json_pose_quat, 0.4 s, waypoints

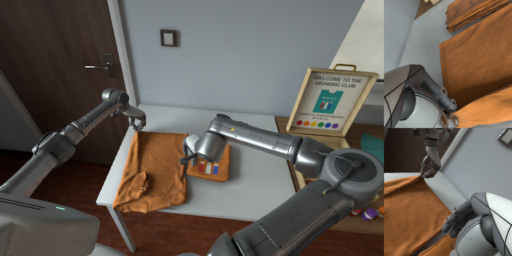R 547 -171 191, 8 4 -100, 89 45 9, 41, tips 14 22 134, 25 79 136, 6 80 135, -11 80 131. L 802 145 49, -3 10 -99, -34 94 10, 0, tips 17 -43 134, 27 -54 136, 6 -55 136, -11 -51 132. Base. Camera 25 -223 863, 71 7 -70, 13 -99 4
{"right": {"position": [0.547, -0.171, 0.191], "rotation": [0.022, 0.524, 0.851, 0.039], "gripper": 0.041, "thumb": [0.014, 0.022, 0.134], "index": [0.025, 0.079, 0.136], "middle": [0.006, 0.080, 0.135], "ring": [-0.011, 0.080, 0.131]}, "left": {"position": [0.802, 0.145, 0.049], "rotation": [0.006, 0.172, -0.984, -0.050], "gripper": 0.000, "thumb": [0.017, -0.043, 0.134], "index": [0.027, -0.054, 0.136], "middle": [0.006, -0.055, 0.136], "ring": [-0.011, -0.051, 0.132]}, "base": [0.000, 0.000, 0.000]}

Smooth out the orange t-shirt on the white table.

{"left": {"position": [0.804, 0.123, 0.051], "rotation": [0.016, 0.172, -0.980, -0.100], "thumb": [0.022, -0.074, 0.120], "index": [0.020, -0.035, 0.127], "middle": [0.006, -0.044, 0.131], "ring": [-0.011, -0.052, 0.132]}}
